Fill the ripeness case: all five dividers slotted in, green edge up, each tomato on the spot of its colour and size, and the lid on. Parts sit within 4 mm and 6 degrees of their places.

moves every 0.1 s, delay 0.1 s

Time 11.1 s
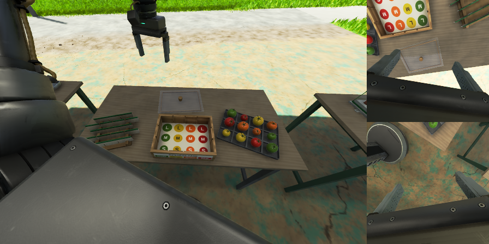C553 R627545279500600500578500562110e617479216 L471559375500600500411500545110e427488330 E526552

R500478499e501477500 L500478500e500477500
R500477499e500477500 L500477500e500477500
R500477500e500478500 L500477500e500478500
R500478500e500478500 L500478500e500478500
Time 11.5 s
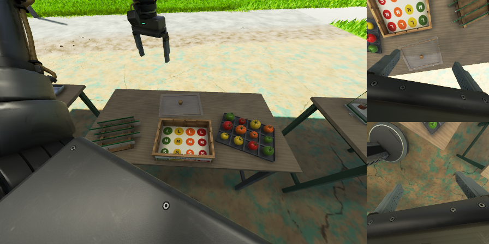C553 R627545279500600500578500562110e617479216 L471559375500600500411500545110e427488330 E526552

R500479500e500478500 L500479500e500478500
R500479500e501478500 L500479500e499478500
R500481500e503479499 L500481499e498479501
R500486500e504483499 L500486499e497483502
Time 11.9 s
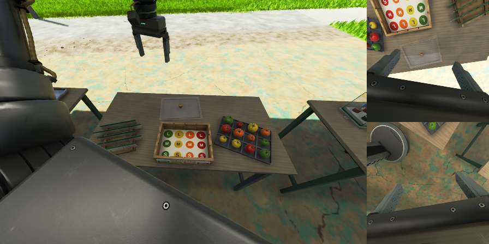C553 R627545279500600500578500562110e617479216 L471559375500600500411500545110e427488330 E526552

R500492500e503490499 L500492500e498490502
hold
hold
hold
